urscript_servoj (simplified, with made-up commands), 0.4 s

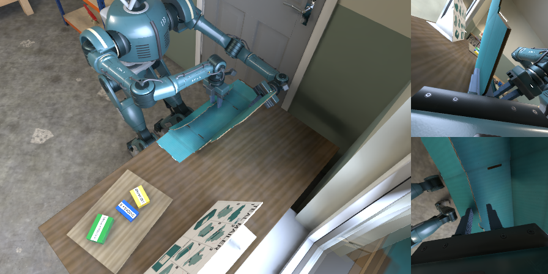R joints 92 5 -89 84 87 -90 -10, 452 59 50, 9 1 -100, 100 -1 9, 32. L joints 57 27 -39 49 136 -82 -58, 597 123 100, 1 -100 0, -88 -1 47, 3. Torso joints 259. Base. Camera 966 -598 986, -37 43 -82, 71 70 5
right: servoj([1.6119, 0.0810, -1.5511, 1.4675, 1.5254, -1.5697, -0.1767])
right: rq_move(182)
left: servoj([1.0028, 0.4674, -0.6893, 0.8561, 2.3682, -1.4271, -1.0176])
left: rq_move(249)
set_torso([0.259])
set_base([0.000, 0.000, 0.0000])

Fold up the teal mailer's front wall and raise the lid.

right: servoj([1.5882, 0.0776, -1.5788, 1.4614, 1.4908, -1.5415, -0.1751])
right: rq_move(185)
left: servoj([1.0087, 0.4605, -0.6951, 0.8387, 2.3662, -1.4406, -1.0148])
left: rq_move(255)
set_torso([0.258])
set_base([0.000, 0.000, 0.0001])
